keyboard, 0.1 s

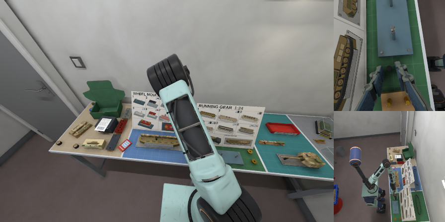R 274 720 321, 43 90 2, 8 -1 -100, 29. Base. Head 6 46. Camera 746, 0 72 70, 100 0 0

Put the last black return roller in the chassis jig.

> r1 x29
